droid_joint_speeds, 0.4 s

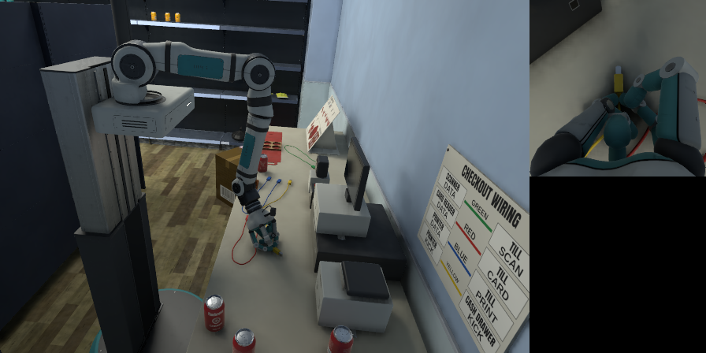R joints -14 86 104 50 -51 155, 500 -44 2, 51 -49 -71, -82 -3 -57, 30, tips 0 29 99, 25 -8 108, 9 4 133, 17 -24 66, -4 -5 132. Torso joints 981. Base. Camera 507 -940 760, -5 88 -46, 99 9 5

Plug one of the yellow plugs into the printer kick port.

[0.01, -0.07, 0.06, 0.00, 0.03, -0.02, 0.83, 0.000, 0.000, 0.000, 0.000, 0.000, 0.000, 0.000, 0.000, 0.000, 0.000, 0.000, 0.000, 0.000, 0.000, 0.000, 0.000, 0.000, 0.000, 0.000]
